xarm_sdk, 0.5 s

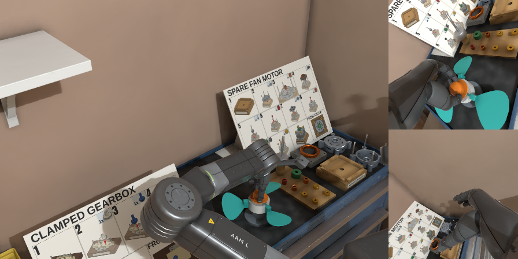R 330 -307 377, 83 35 -43, 38 -92 -1, 96, tips 15 -12 123, 21 106 124, 4 106 125, -13 107 122, -28 104 102. L 444 125 93, 0 1 -100, -92 39 0, 27, tips 16 -26 124, 24 -69 125, 6 -68 125, -10 -42 56, -22 -41 51. Base. Camera -369 597 886, 80 -28 -53, -35 -94 -3
right.set_servo_cartesian([330.1, -306.9, 376.6, -178.5, -64.4, 21.1])
right.set_gripper_position(850)
right.move_thumb(14.9, -12.0, 123.1)
right.move_index(21.1, 105.6, 124.2)
right.move_middle(3.9, 106.3, 125.3)
right.move_ring(-12.6, 106.7, 121.6)
right.move_little(-28.2, 104.4, 102.2)
left.set_servo_cartesian([444.0, 125.1, 93.0, 179.9, 0.3, -113.0])
left.set_gripper_position(237)
left.move_thumb(15.9, -26.4, 124.4)
left.move_index(23.7, -68.6, 125.1)
left.move_middle(6.3, -67.6, 125.0)
left.move_ring(-9.9, -42.2, 55.9)
left.move_little(-21.8, -40.9, 51.3)
base.move(0.0, 0.0, 0.0)

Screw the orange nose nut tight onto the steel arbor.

right.set_servo_cartesian([329.7, -307.2, 376.5, -178.5, -64.4, 21.0])
left.set_servo_cartesian([445.1, 126.4, 92.4, 179.9, -0.1, -163.0])
left.set_gripper_position(106)
left.move_thumb(16.2, -38.8, 120.9)
left.move_index(22.7, -60.7, 123.2)
left.move_middle(5.9, -61.4, 122.3)
left.move_ring(-10.0, -42.0, 56.2)
left.move_little(-21.4, -41.0, 51.4)
base.move(0.1, -0.2, 0.0)
